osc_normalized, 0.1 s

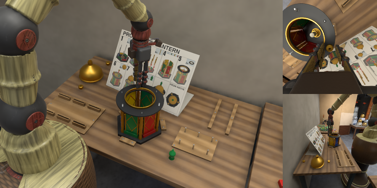R 555 -20 198, 0 0 -100, 46 89 0, 36. Base. Camera -234 -559 929, 64 42 -65, 58 -81 4

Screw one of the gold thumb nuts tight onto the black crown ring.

[0.000, 0.000, 0.000, 0.003, 0.001, 0.037, 1.00, 0.000, 0.000, 0.000]
